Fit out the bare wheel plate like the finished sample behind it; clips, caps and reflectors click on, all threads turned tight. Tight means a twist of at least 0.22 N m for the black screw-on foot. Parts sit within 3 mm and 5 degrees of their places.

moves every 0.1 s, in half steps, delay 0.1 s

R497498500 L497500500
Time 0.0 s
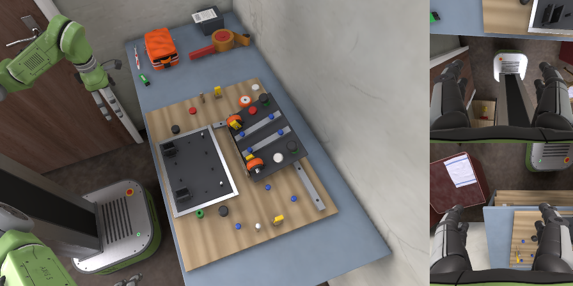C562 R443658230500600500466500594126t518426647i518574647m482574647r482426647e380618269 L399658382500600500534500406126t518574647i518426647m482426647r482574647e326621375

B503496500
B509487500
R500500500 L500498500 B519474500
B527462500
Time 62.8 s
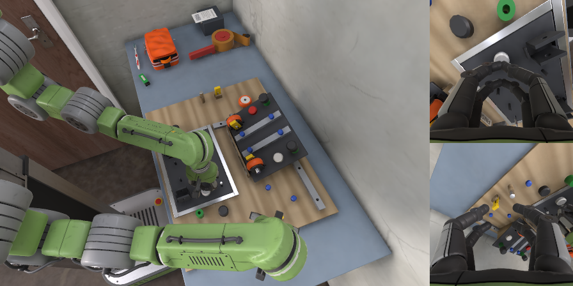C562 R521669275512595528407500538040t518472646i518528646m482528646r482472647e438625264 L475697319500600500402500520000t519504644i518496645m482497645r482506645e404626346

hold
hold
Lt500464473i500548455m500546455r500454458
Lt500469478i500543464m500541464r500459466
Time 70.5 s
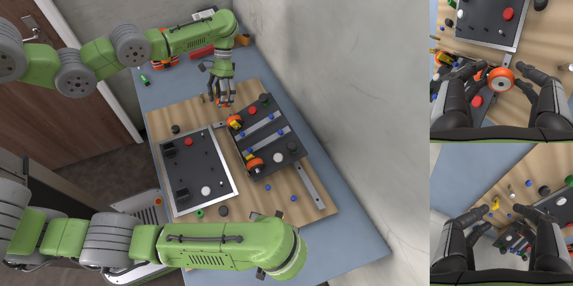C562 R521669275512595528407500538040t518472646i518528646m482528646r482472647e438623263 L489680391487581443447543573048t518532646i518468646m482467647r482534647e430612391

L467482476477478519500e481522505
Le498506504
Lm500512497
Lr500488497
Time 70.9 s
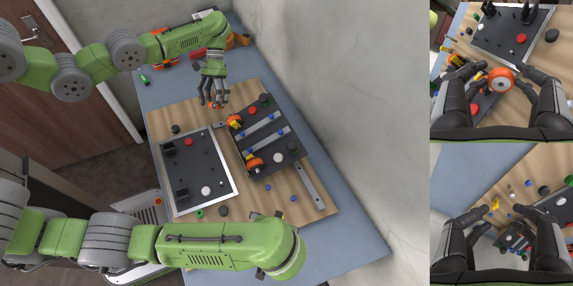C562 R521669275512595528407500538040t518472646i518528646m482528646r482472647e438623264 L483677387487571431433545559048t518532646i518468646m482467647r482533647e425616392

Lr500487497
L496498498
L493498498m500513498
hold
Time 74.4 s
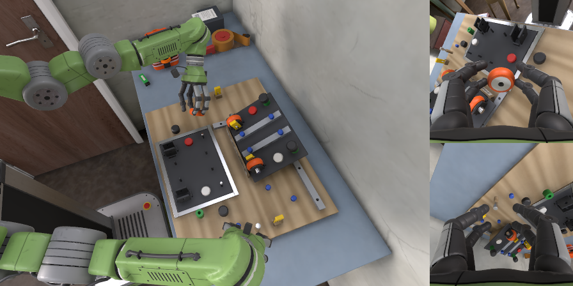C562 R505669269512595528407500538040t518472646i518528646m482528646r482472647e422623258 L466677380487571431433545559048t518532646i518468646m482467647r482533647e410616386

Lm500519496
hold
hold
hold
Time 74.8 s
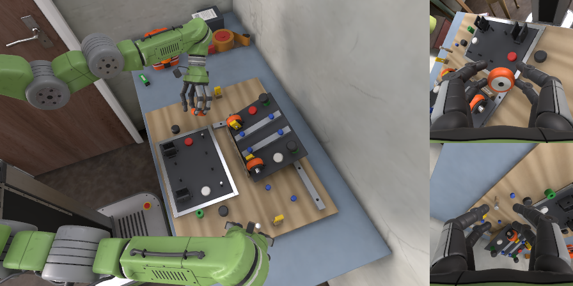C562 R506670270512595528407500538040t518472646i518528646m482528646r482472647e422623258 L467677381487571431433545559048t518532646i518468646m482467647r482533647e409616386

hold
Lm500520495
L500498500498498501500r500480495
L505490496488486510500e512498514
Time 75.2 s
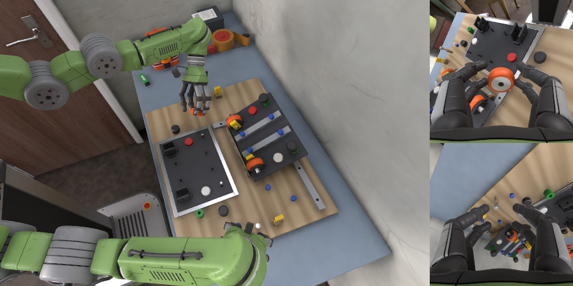C562 R505669270512595528407500538040t518472646i518528646m482528646r482472647e422623258 L467677381487571431433545559048t518532646i518468646m482467647r482533647e410616386

L511482491475472521500
L507486484466462528500
L496496477462458532500m500521495
L476508468460456533500e459558501
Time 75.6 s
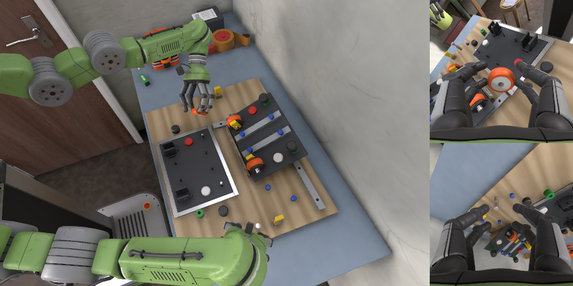C562 R505669270512595528407500538040t518472646i518528646m482528646r482472647e422623258 L469675379491559420419543541048t518532646i518468646m482467647r482533647e411616390

L458512462460456533500e432576481
L436518452462456532500e404592460
L421518446462456532500r500479495
Re503502500 L410522442463460531500e380570434
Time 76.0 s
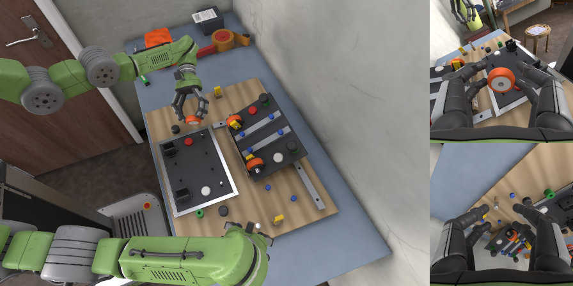C562 R505669270512595528407500538040t518472646i518528646m482528646r482472647e422623258 L463677371507535407404528503048t518532646i518468646m482467647r482533647e399630386

L410520445466464528500
L419520453471472522500m500522495
L436520464479478515500
L457520476486488509500
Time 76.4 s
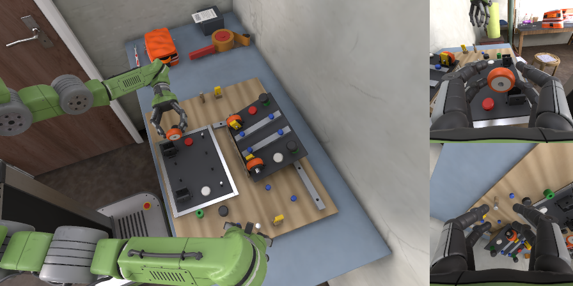C562 R505669269512595528407500538040t518472646i518528646m482528646r482472647e422623258 L445681360529516406404504471048t518532646i518468646m482467647r482533647e372642370

L473518486
L488512495
Lr500478494
hold
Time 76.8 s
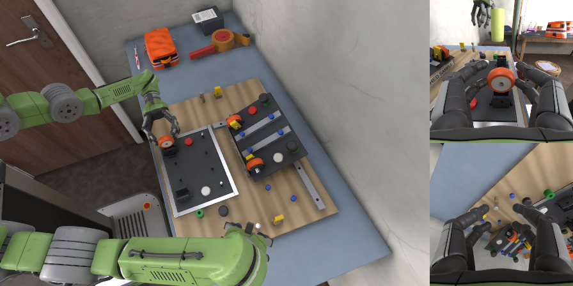C562 R505670270512595528407500538040t518472646i518528646m482528646r482472647e422623258 L440684357532513406405500468048t518532646i518468646m482467647r482533647e369643368

L496498498
Lm500523494
hold
hold
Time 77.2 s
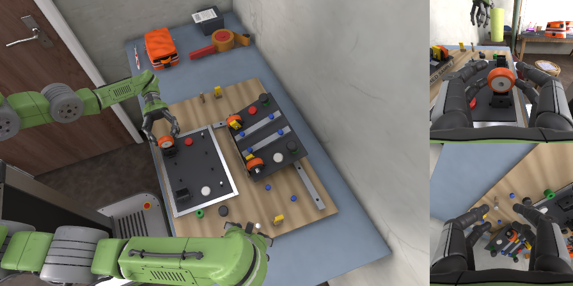C562 R505669270512595528407500538040t518472646i518528646m482528646r482472647e422623258 L440684357531513406405500468048t518532646i518468646m482467647r482533647e369643368

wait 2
Lr500477494
L500500500
hold
Lm500524494
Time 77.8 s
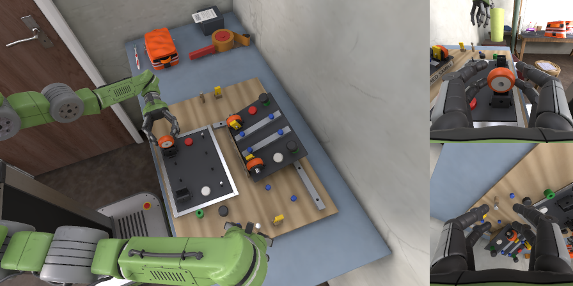C562 R505669270512595528407500538040t518472646i518528646m482528646r482472647e422623258 L440684357531513406405500468048t518532646i518468646m482467647r482533647e369643369

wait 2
L497504500
L494510499
L494518499m500524493
L497524500
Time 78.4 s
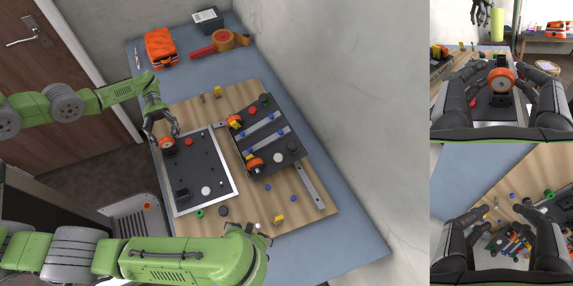C562 R505669270512595528407500538040t518472646i518528646m482528646r482472647e422623258 L440685357531513406405500468048t518532646i518468646m482467647r482533647e369643369

L499534498r500476494
L499538498
L498536501500500500500
L498530501
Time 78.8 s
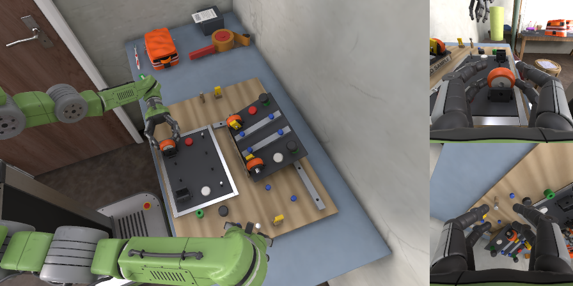C562 R505669270512595528407500538040t518472646i518528646m482528646r482472647e422623258 L440692357531512406405500468048t518532646i518468646m482467647r482533647e371646370

L497518500
hold
Lm500525493
Lr500475493
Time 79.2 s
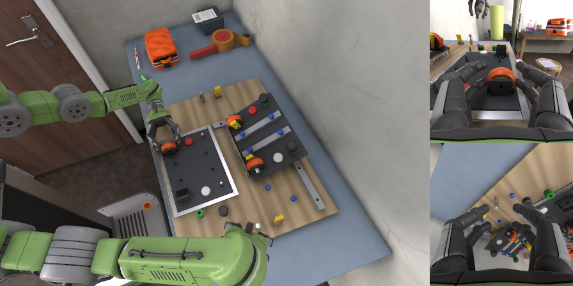C562 R505669270512595528407500538040t518472646i518528646m482528646r482472647e422623258 L440696357531512406405500468048t518532646i518468646m482467646r482533647e372647371

Lt500503500i500497500m500521494r500479494
Lt500509500i500491500m500515496r500485496
Lt500511500i500489500m500510497r500490497
Li500491500m500508497r500492497
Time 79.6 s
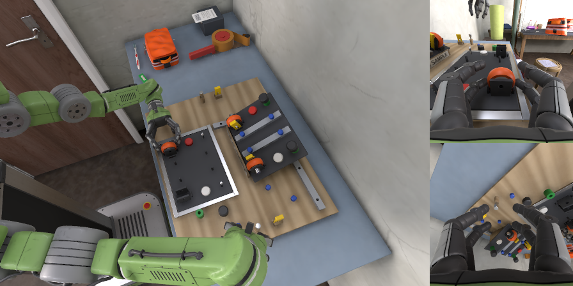C562 R505669270512595528407500538040t518472646i518528646m482528646r482472647e422623258 L440696357531513406405500468059t518538646i518463647m482467646r482533646e372647371

Lm500507498r500493498
Lm500505499r500495499
Lm500503499r500497499
Lm500501500r500499500
Lm500499500r500501500
Lm500498501r500503501
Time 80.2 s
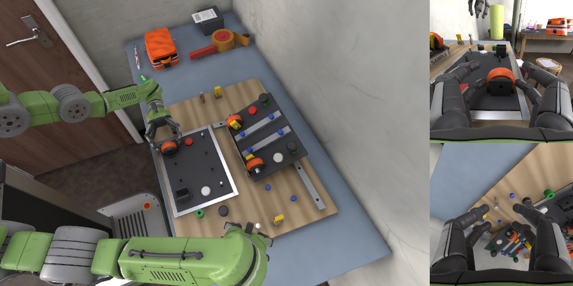C562 R505669270512595528407500538040t518472646i518528646m482528646r482472647e422623258 L440696357531513406405500468071t518543646i518456647m482466645r482534645e372647371

Lm500496501r500504501
Lm500494501r500506501
Lm500493500r500507500
hold
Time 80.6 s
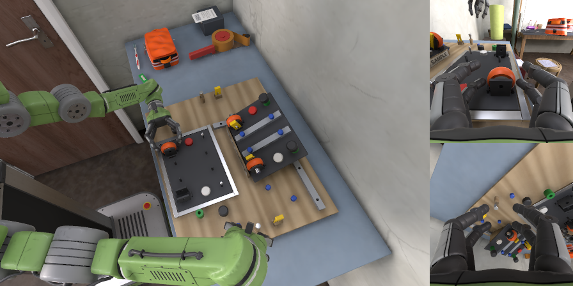C562 R505669270512595528407500538040t518472646i518528646m482528646r482472647e422623258 L440696357531513406405500468071t518543646i518456647m482461647r482539647e372647371

hold
Lm500498500
hold
hold
L499476498
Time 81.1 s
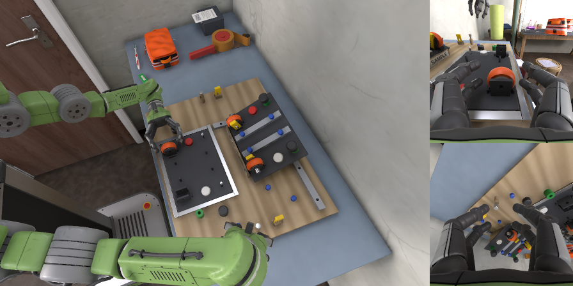C562 R505669270512595528407500538040t518472646i518528646m482528646r482472647e422623258 L440696357531513406405500468071t518543646i518456647m482456646r482543646e372647371

L500452500
L501440504507500499500
L506442510518502500500
L516456523535504502500
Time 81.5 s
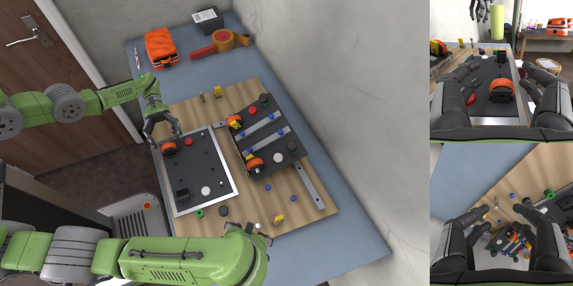C562 R505669270512595528407500538040t518472646i518528646m482528646r482472647e422623258 L440687358532516406405501468071t518543646i518456647m482456646r482543646e370644369

L527472535549504503500
L532484544558504504500
L534490547561504504500
L536494546562504503500
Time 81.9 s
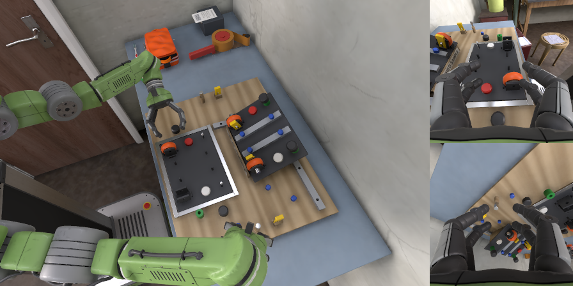C562 R505670270512595528407500538040t518472646i518528646m482528646r482472647e422623258 L447683367528553419404510474071t518543646i518456647m482456646r482543646e371639368

L537494547562502503500
L537496547564502504500
L537498547564502504500
L537500547564504504500
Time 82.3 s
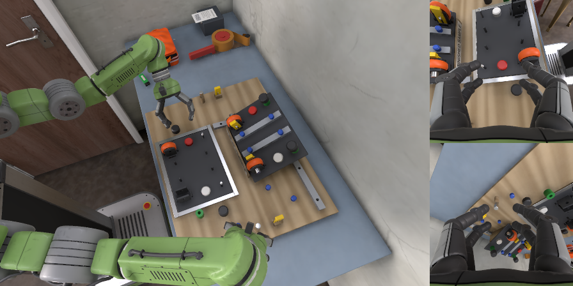C562 R505669270512595528407500538040t518472646i518528646m482528646r482472647e422623258 L454683376525580445403517481071t518543646i518456647m482456646r482543646e374638368

L536500546561504504500
L534502544558502504500
Re503498500 L532502541554502502500e525518489
L520500527535502502500
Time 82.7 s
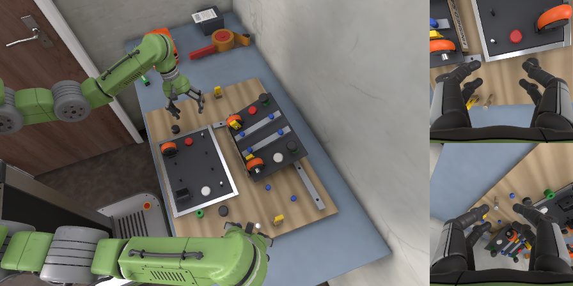C562 R505669270512595528407500538040t518472646i518528646m482528646r482472647e422623258 L462684387521597485402521493071t518543646i518456647m482456646r482543646e380640366

hold
hold
hold
hold
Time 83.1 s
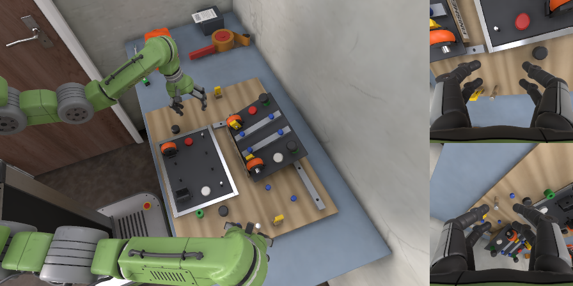C562 R505669269512595528407500538040t518472646i518528646m482528646r482472647e422623258 L463684389521597491402520494071t518543646i518456647m482456646r482543646e381641365

hold
B496500500
B483500500
B468501500
L489494496502500499500 B459501500
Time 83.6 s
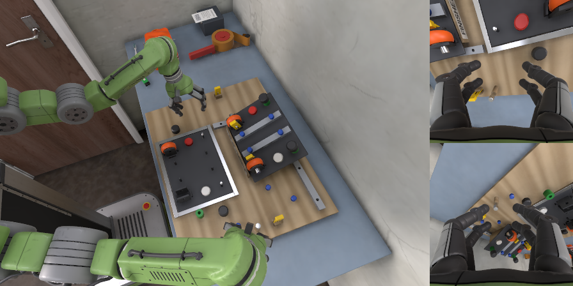C562 R504670269511595528407500538040t518472646i518528646m482528646r482472647e420623257 L462685389520598491402520494071t518543646i518456647m482456646r482543646e379641364

B461501500
B473500500
hold
hold
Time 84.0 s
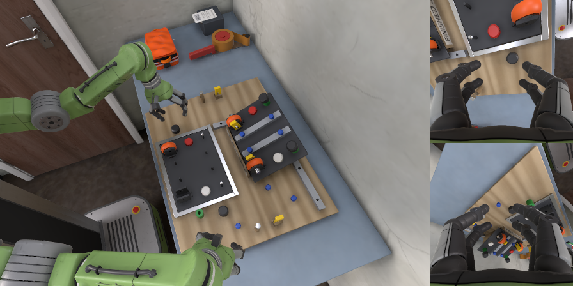C562 R486668263513595529407501538040t518472646i518528646m482528646r482472647e405623252 L444682382522597492403522495071t518543646i518456647m482456646r482543646e364641359

hold
hold
hold
hold
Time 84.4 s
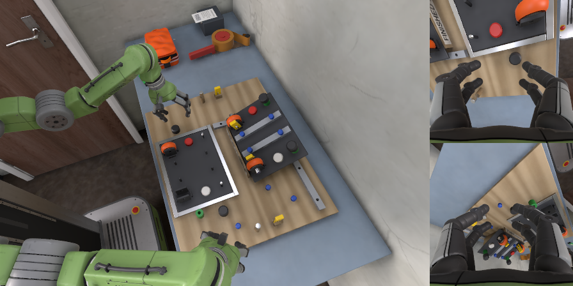C562 R491671265511595528407499538040t518472646i518528646m482528646r482472647e406623252 L449685384520598492402520494071t518543646i518456647m482456646r482543646e365641360

hold
hold
hold
hold
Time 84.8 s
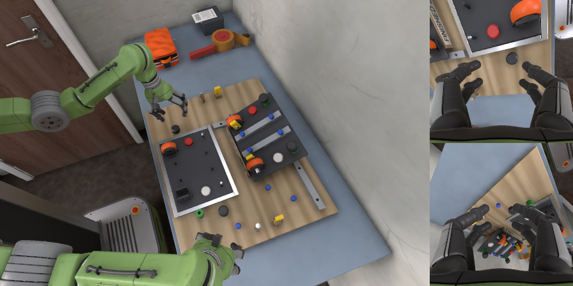C562 R488669264512595528407500538040t518472646i518528646m482528646r482472647e406623252 L446684383521597492402521494071t518543646i518456647m482456646r482543646e365641360

L510486512521502500500t500497500i500502500m500502500r500497500
L516470523544502503500t500492500i500508500m500508500r500492500
L524470532557502502500t500488500i500512500m500512500r500488500
L531482537559502503500t500488500i500512500m500512500r500488500
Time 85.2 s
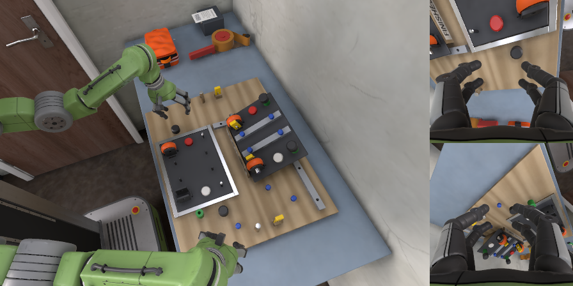C562 R489670264512595528407500538040t518472646i518528646m482528646r482472647e406623252 L449682386520598505402520498066t518540646i518459647m482458646r482541646e366641358

L536492543561504504500t500488500i500512500m500512500r500488500
L538494546562504506500t500499500i500502500m500502500r500499500
L537498547564504504500t500493498i500512497m500512497r500488497
L537500547562504503500t500498500i500502500m500502500r500498500
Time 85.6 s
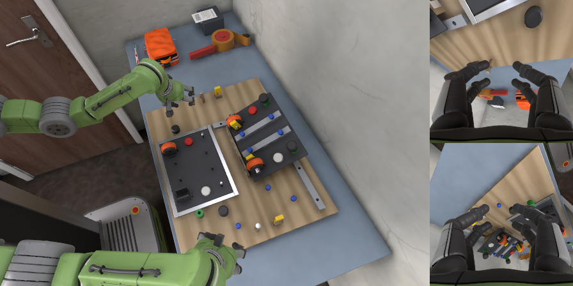C562 R489670264512595528407500538040t518472646i518528646m482528646r482472647e406623252 L456679396518588544402516508040t518527646i518472647m482471647r482528646e372643355

L534504547562504503500t500496501i500504501m500504501r500496501
L535506549562504503500t500496500i500507499m500507499r500494499
L535510549564504504500t500484495i500524492m500524492r500476492
L536514546562504503500t500497499i500504499m500504499r500496499
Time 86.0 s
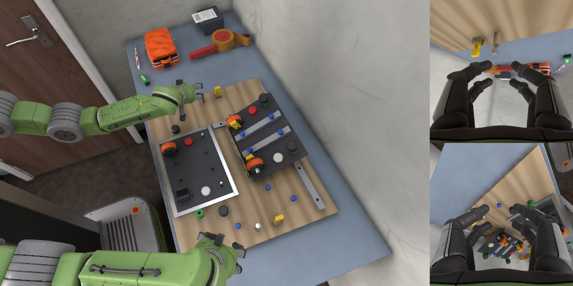C562 R489669264512595528407500538040t518472646i518528646m482528646r482472647e406623252 L464679406517562576402508515030t518523646i518477646m482477646r482523646e377647352

L528522537548504502500t500505502i500493503m500493503r500507503
L520526527533504502500i500487504
L508518516516504500500
hold
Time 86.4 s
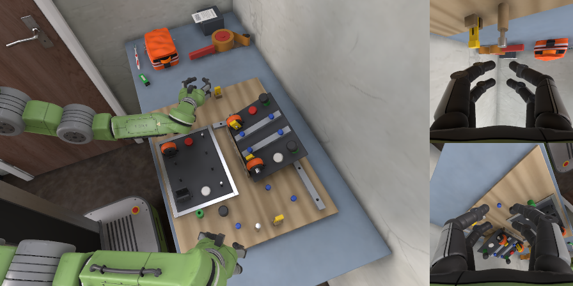C562 R489670264512595528407500538040t518472646i518528646m482528646r482472647e406623252 L471682415518532593402500519028t518522647i518479646m482479647r482521646e384648351

L496500501502502499500
Lr500501500
hold
hold
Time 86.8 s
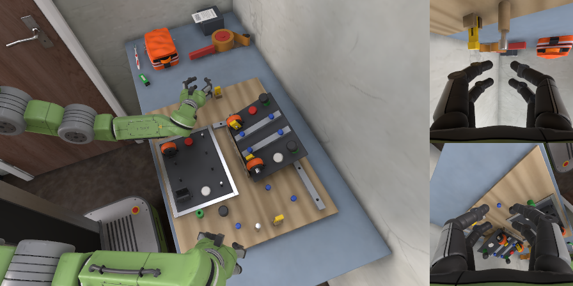C562 R489669264512595528407500538040t518472646i518528646m482528646r482472647e406623252 L471682415519531593402500520030t518523647i518477646m482478647r482522647e384648351

hold
hold
L494500502
L494500502500498500500
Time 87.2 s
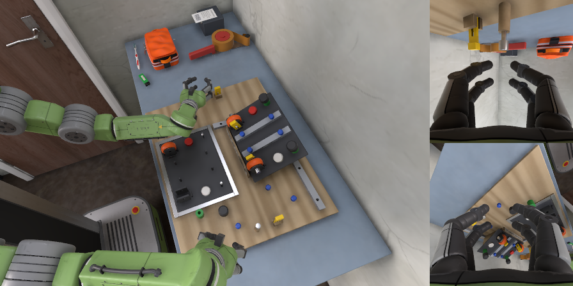C562 R489670264512595528407500538040t518472646i518528646m482528646r482472647e406623252 L471683415519531593402500520030t518523647i518477646m482478647r482523647e384648351

hold
hold
hold
L496516498t500499500i500501500m500501500r500499500
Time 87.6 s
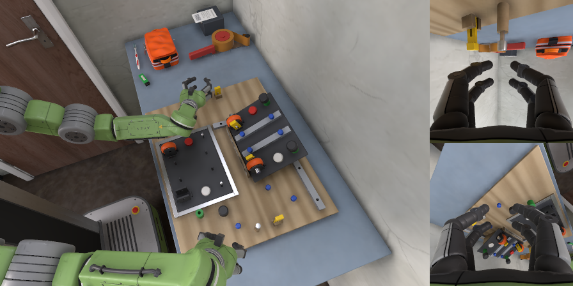C562 R489670264512595528407500538040t518472646i518528646m482528646r482472647e406623252 L471683415518531593402500519030t518523647i518477646m482478647r482523647e384648351

L495532497499502498500t500491497i500512497m500513496r500487496
L495536497t500497500i500502500m500503500r500497500
L497526500t500495499i500507498m500508498r500492498
L498514501t500502501i500498501m500496501r500503501
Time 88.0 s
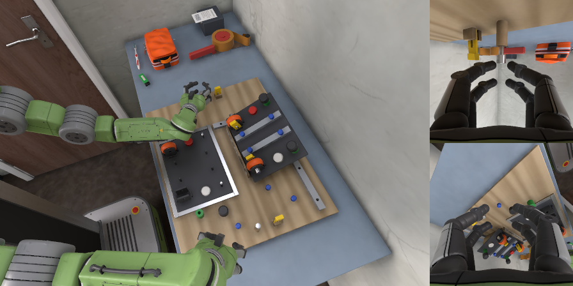C562 R489669264512595528407500538040t518472646i518528646m482528646r482472647e406623252 L471689415519531593402500520019t518518646i518483645m482484646r482517645e384649351

Li500498501m500497501r500503501
hold
L497498500t500498501i500501501m500501501r500499501
Lt500496500i500504500m500504500r500496500
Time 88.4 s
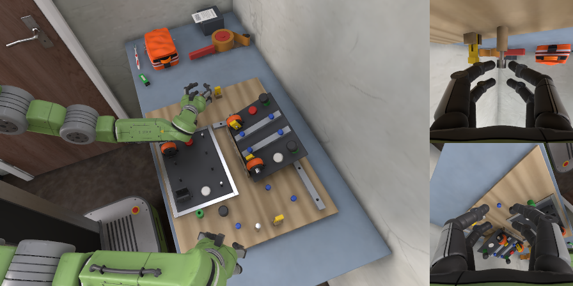C562 R489670264512595528407500538040t518472646i518528646m482528646r482472647e406623252 L471690415519531593402500520022t518519646i518481646m482482646r482519646e384649351

Lt500495500i500504500m500505500r500495500
Lt500495500i500505500m500505500r500495500
Lt500495500i500504500m500505500r500495500
Lt500501500i500499500m500505500r500495500
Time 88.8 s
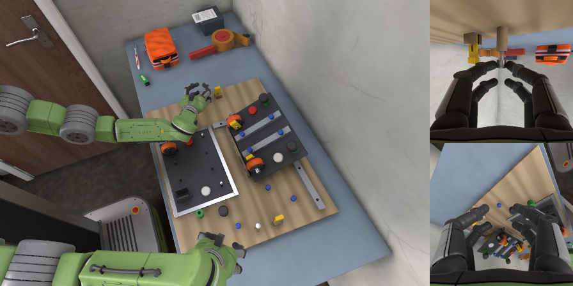C562 R489670264512595528407500538040t518472646i518528646m482528646r482472647e406623252 L471690415519531593402500520013t518514647i518485647m482487647r482513647e384649351

Lm500505500r500495500
Lt500501499m500505500r500495500
Lm500505500r500495500
Lt500494498i500509497m500508497r500492497
